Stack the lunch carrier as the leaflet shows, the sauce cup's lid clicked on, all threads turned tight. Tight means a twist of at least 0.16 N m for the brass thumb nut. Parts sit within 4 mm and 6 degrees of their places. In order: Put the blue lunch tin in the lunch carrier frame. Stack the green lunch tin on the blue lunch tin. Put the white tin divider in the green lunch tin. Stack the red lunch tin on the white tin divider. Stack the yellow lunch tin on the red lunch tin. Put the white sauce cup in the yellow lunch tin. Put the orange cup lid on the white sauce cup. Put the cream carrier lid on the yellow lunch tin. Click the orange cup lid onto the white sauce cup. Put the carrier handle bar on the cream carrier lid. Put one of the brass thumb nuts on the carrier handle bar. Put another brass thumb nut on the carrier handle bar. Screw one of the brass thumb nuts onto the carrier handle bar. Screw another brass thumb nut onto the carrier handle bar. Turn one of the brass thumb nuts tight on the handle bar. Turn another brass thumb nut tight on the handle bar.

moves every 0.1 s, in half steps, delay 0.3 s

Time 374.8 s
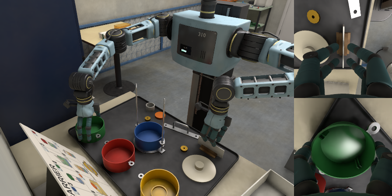C534 R437648421500600500511500599112t519434629i519568629m481568629r481434629e462578492 L560641396500600500572500569016t519516631i519484631m481484631r481516631e633567383

hold
R501508502
R501502504
R501484504
R501462504
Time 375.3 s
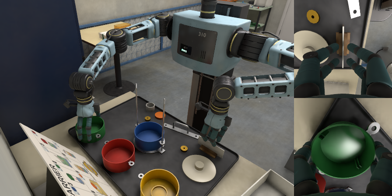C534 R437648421500600500511500599112t519435630i519567630m481567630r481434630e463578491 L560641396500600500572500569016t519516631i519484631m481484631r481516631e632567383

R499424503
R501390504501498502500
R501368504
R503358503500496500500
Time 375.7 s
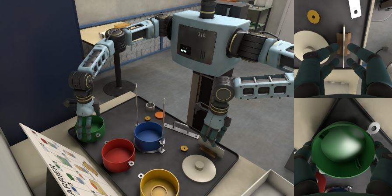C534 R437644421500600500511500599112t519435630i519567630m481567630r481435630e461575493 L559641396500600500572500569016t519516631i519484631m481484631r481516631e633567383

R505354502
R511352500499496498500
R522354501
R537358497500496500500
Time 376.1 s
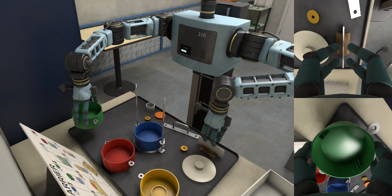C534 R437623421500600500509500600112t519435630i519567630m481567630r481435630e460566494 L560641396500600500572500569016t519516631i519484631m481484631r481516631e633567383

R559370492
R580382486
R600400483502496499500
R616416480
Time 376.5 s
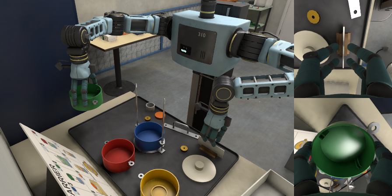C534 R442601420500600500507500600112t519435630i519567630m481567630r481435630e462556494 L560641396500600500572500569016t519516631i519484631m481484631r481516631e633567383

R626436478
R634452477500496500500e531468474
R641466477e534472471
R642472476
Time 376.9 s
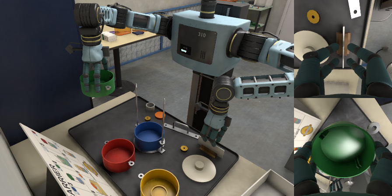C534 R461586416500600500506500600112t519436631i519566630m481566630r481436631e466549491 L560641396500600500572500569016t519516631i519484631m481484631r481516631e633567383

R644482476499496498500
R642490476
R629514479t499519505i501467506m501469506r501530505
R608540482499498498500
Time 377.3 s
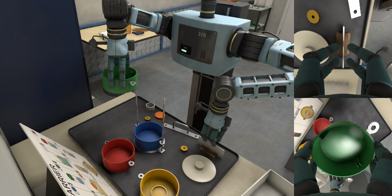C534 R483582411499600500504500600112t519436631i519566630m481566630r481436631e471545486 L560641396500600500572500569016t519516631i519484631m481484631r481516631e632567383

R572558489
R539564497
R515548501
hold
